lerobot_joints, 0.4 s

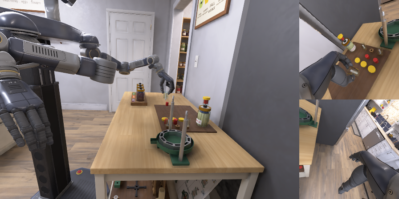R joints -11 78 84 131 -47 -107 -92, 321 -398 209, 0 0 -100, 96 -30 0, 96, tips 15 -12 123, 21 106 124, 4 106 125, -13 107 122, -28 104 102. L joints 58 72 -74 87 63 -68 13, 585 292 191, 1 0 -100, -98 19 -1, 25, tips 15 -25 124, 24 -66 126, 7 -65 125, -10 -41 57, -22 -41 52. Torso joints 593. Base. Camera 661 -646 406, -19 94 -28, 98 21 5
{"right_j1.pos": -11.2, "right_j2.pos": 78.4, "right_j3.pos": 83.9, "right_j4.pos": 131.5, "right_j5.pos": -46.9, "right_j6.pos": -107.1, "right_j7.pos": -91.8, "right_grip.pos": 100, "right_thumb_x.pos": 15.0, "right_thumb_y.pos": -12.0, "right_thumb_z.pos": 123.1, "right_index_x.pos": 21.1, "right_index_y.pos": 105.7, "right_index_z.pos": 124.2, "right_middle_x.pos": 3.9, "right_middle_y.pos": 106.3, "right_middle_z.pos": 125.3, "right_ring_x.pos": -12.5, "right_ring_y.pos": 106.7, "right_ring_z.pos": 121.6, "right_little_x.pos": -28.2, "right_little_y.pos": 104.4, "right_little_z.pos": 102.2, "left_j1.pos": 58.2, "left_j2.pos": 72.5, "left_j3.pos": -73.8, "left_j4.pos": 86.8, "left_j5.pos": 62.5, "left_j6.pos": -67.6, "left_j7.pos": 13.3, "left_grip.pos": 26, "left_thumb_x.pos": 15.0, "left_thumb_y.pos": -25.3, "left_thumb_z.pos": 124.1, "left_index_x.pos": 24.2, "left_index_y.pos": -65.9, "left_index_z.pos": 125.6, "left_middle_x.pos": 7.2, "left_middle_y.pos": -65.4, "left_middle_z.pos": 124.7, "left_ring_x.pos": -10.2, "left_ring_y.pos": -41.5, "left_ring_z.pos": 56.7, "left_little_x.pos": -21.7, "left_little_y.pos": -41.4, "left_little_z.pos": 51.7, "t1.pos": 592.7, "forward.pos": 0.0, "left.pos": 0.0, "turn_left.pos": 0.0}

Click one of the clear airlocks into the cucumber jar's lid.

{"right_j1.pos": -11.3, "right_j2.pos": 78.4, "right_j3.pos": 83.7, "right_j4.pos": 131.5, "right_j5.pos": -47.1, "right_j6.pos": -107.1, "right_j7.pos": -91.7, "right_grip.pos": 100, "right_thumb_x.pos": 14.9, "right_thumb_y.pos": -12.0, "right_thumb_z.pos": 123.1, "right_index_x.pos": 21.1, "right_index_y.pos": 105.6, "right_index_z.pos": 124.2, "right_middle_x.pos": 3.9, "right_middle_y.pos": 106.3, "right_middle_z.pos": 125.3, "right_ring_x.pos": -12.6, "right_ring_y.pos": 106.7, "right_ring_z.pos": 121.6, "right_little_x.pos": -28.2, "right_little_y.pos": 104.3, "right_little_z.pos": 102.2, "left_j1.pos": 71.7, "left_j2.pos": 71.8, "left_j3.pos": -74.0, "left_j4.pos": 96.7, "left_j5.pos": 55.0, "left_j6.pos": -74.7, "left_j7.pos": 28.9, "left_grip.pos": 11, "left_thumb_x.pos": 19.0, "left_thumb_y.pos": -59.3, "left_thumb_z.pos": 110.9, "left_index_x.pos": 21.4, "left_index_y.pos": -47.5, "left_index_z.pos": 118.4, "left_middle_x.pos": 5.5, "left_middle_y.pos": -50.4, "left_middle_z.pos": 118.3, "left_ring_x.pos": -10.2, "left_ring_y.pos": -43.5, "left_ring_z.pos": 55.7, "left_little_x.pos": -21.1, "left_little_y.pos": -40.7, "left_little_z.pos": 52.2, "t1.pos": 592.1, "forward.pos": 0.0, "left.pos": -0.2, "turn_left.pos": 0.0}
